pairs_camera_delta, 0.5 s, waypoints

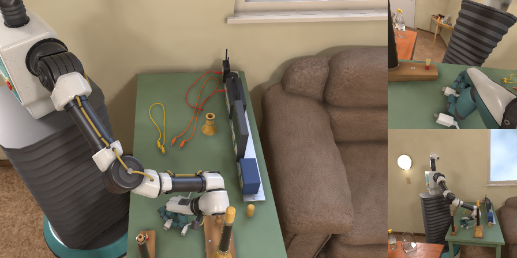R -86 328 1240, -33 73 60, -84 -51 16, 6, tips 18 32 106, 18 62 107, 6 43 74, -10 40 66, -22 39 60. Base. Camera 1922, 1 -65 -76

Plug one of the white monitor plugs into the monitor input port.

position x=-2 y=+1 z=+3 grip=+2 thumb thumb_x=+0 thumb_y=-1 thumb_z=+0 index index_x=+0 index_y=+2 index_z=+0 middle middle_x=+0 middle_y=+0 middle_z=+0 ring ring_x=+0 ring_y=+0 ring_z=+0 little little_x=+0 little_y=+0 little_z=+0
